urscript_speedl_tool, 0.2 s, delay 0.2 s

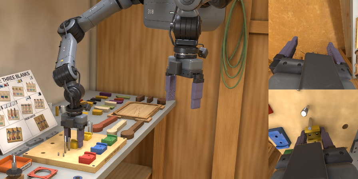R -221 556 1476, 0 100 0, -95 0 31, 46. L 149 262 1074, 0 100 0, -59 0 81, 94. Base. Camera 1456, 1 22 98, 100 -4 0

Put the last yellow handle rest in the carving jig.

speedl(in_tool([-0.006, -0.001, -0.070, 0.00, 0.00, 0.00]), a=5) # right
rq_move(107) # right
speedl(in_tool([0.000, 0.000, 0.000, 0.00, 0.00, 0.00]), a=5) # left
rq_move(0) # left
set_base([0.000, 0.000, 0.00])
